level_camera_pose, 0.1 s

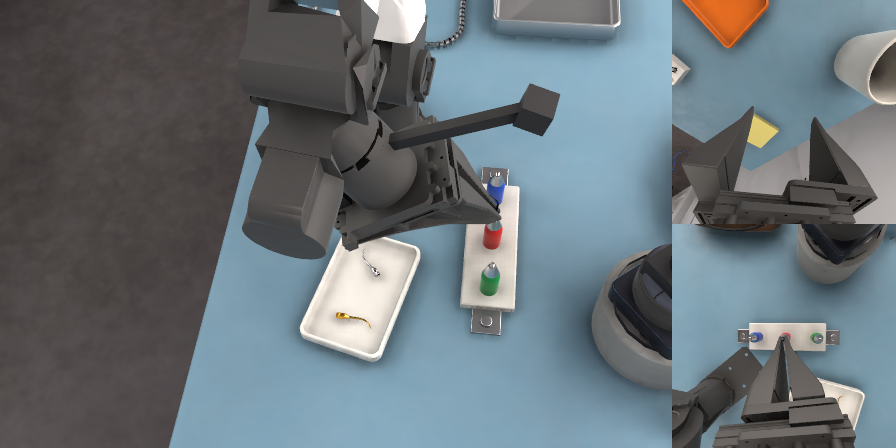R 84 563 377, 50 87 1, 3 0 -100, 4. L 27 511 -167, 4 100 0, 52 -2 -85, 75. Camera 1470, -6 83 55, 100 7 0
R521641344550587501503500400004 L507628208504600500552498415075

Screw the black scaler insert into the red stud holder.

R521641345550586492485500401000
